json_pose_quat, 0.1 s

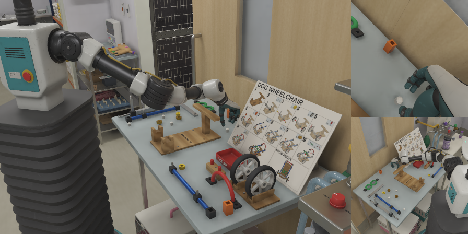R 380 -668 52, 0 0 -100, 83 -56 0, 35, tips 15 22 124, 24 71 125, 6 72 125, -10 41 66, -22 39 60. Base. Camera -1012 -904 734, 86 30 -42, 31 -95 -5
{"arm": {"position": [0.380, -0.668, 0.052], "rotation": [0.001, -0.884, -0.468, 0.000], "gripper": 0.035, "thumb": [0.015, 0.022, 0.124], "index": [0.024, 0.071, 0.125], "middle": [0.006, 0.072, 0.125], "ring": [-0.010, 0.041, 0.066], "little": [-0.022, 0.039, 0.060]}, "base": [0.000, 0.000, 0.000]}

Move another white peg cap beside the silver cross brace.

{"arm": {"position": [0.381, -0.667, 0.028], "rotation": [0.000, -0.884, -0.468, 0.000], "little": [-0.021, 0.039, 0.060]}}
